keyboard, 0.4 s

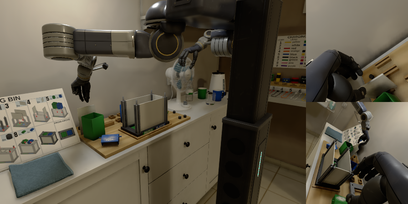R 205 95 1131, -28 95 -14, -85 -31 -42, 42, tips 15 18 124, 21 75 125, 4 75 125, -12 76 122, -28 78 110. L -360 243 937, 1 100 0, 69 0 -72, 23, tips 15 -28 124, 24 -66 125, 6 -65 125, -10 -41 66, -21 -39 59. Base. Camera 449, -1 27 96, 100 2 0

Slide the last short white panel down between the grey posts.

L> a3 f6 s1 q1 x1
